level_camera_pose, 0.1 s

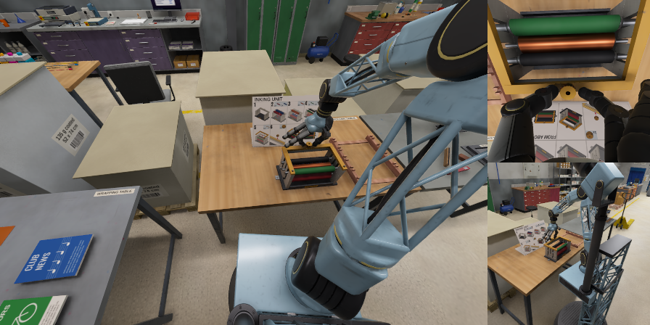R 337 594 593, -1 100 1, -100 -1 -2, 36, tips 0 -31 176, 30 124 157, 0 28 177, -30 124 157. Base. Head 3 52. Camera 769, 0 79 62, 100 0 0
R584649398499600501400499498036t500500500i500500500m500500500r500500500 B500500500 E500500

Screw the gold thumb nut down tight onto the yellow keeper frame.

R584649398498600500409499459037r500500501
